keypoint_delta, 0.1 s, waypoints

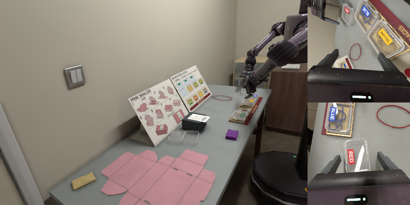R 732 538 1558, -31 86 -40, -89 -10 45, 102. L 605 483 1306, 3 62 79, -2 79 -62, 110. Base. Camera 605, -4 36 93, 99 11 0

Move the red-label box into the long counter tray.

R497529501506500501502500493 L551513508500499500499500501 B500500500
